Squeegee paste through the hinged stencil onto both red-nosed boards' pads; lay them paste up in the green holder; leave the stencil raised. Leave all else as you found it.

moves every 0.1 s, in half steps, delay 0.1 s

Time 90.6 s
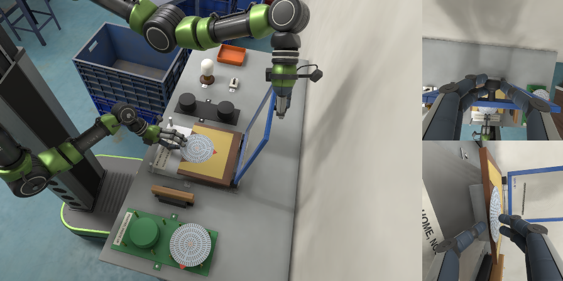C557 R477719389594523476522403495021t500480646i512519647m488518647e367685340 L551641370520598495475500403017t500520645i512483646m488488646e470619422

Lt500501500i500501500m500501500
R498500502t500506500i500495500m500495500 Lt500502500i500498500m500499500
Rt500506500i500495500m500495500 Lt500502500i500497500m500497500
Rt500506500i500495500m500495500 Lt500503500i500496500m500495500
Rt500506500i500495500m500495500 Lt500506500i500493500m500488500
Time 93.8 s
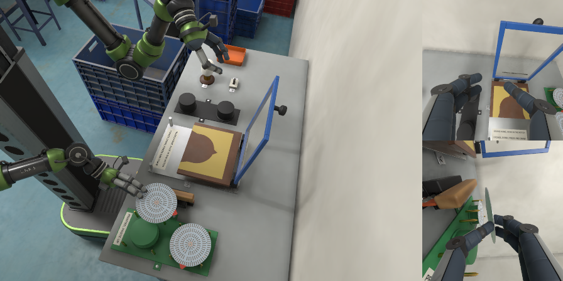C557 R447707333588501453501400500000t500495644i512507646m488507646e323666323 L509642415569570481474500403037t500528645i512474646m488474647e429675451

R456508431500518500500 L486508522
R472504456500512500500
hold
R494500491
hold
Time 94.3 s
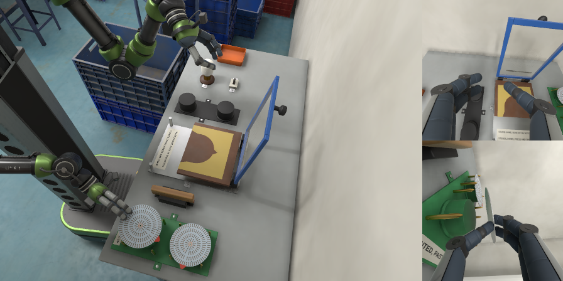C557 R439709319582501443501400500000t500495644i512507646m488507646e313661341 L505644421572567481474500403037t500528645i512474646m488474647e423679454

R498500500
hold
hold
R500506500500502502500
R500514500503502505500
R500530502506502509500
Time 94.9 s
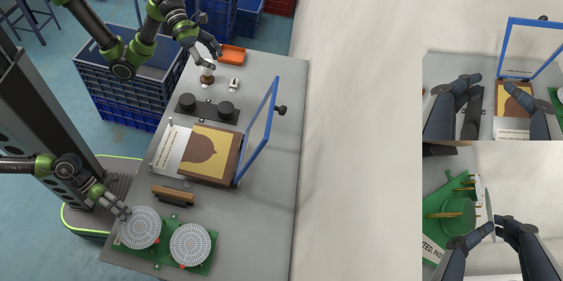C557 R439709318582501442501400500000t500495644i512507646m488507646e313661341 L505644421572567481474500403037t500528645i512474646m488474647e423679454

R498544502510502512500
R498544502510502514500
R498536500510500514500t500525485i500476487m500475486
R498524500510500512500
R498518500508500510500
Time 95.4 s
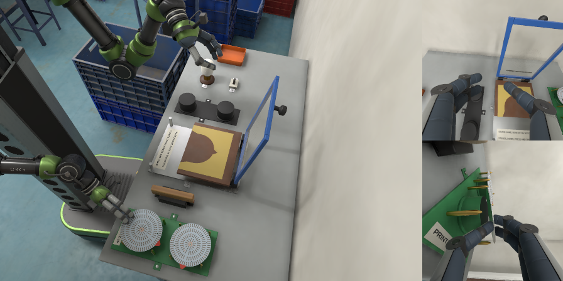C557 R439717318580511442509401494000t500495644i512507646m488507646e315663344 L505644421572567481474500403037t500528645i512474646m488474647e423679454

R500514502508500510500
R500512502506500509500
R500510500506500509500
R498510500507500507500
hold
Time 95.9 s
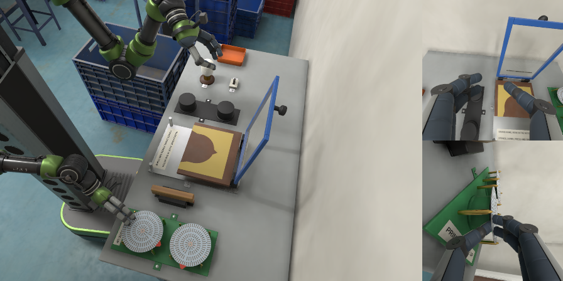C557 R439720318579519442516402489000t500494644i512506646m488506646e316664348 L505644421572567481474500403037t500528645i512474646m488474647e423679454

hold
hold
R498500500500500502500
hold
hold
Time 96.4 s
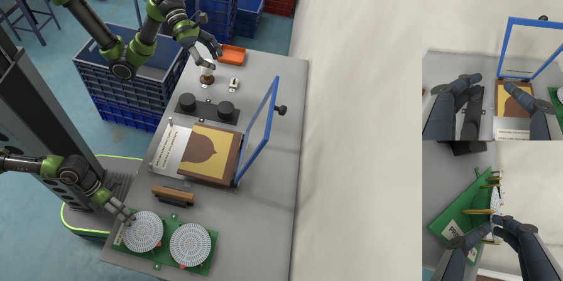C557 R439721318579522443518402487000t500494645i512506645m488506646e316664350 L505644421572567481474500403037t500528645i512474646m488474647e423679454

hold
R498500500503500505500t500516492i500487494m500486493
R498498500506500509500t500502500i500499500m500499500
R498496500510500512500t500499500i500501500m500501500
R498496502512500514500t500498499i500503500m500503500
R490494508512500514500t500497499i500503500m500503500
